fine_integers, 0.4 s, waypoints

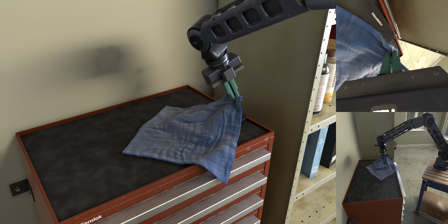R 788 369 1073, 14 -43 -89, 36 -82 45, 5. Camera -139 513 1496, 88 6 -46, 6 -100 -2
78822,36927,107280,26225,5313,701,507

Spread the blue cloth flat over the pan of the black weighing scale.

78806,31201,102147,25198,4096,1122,587
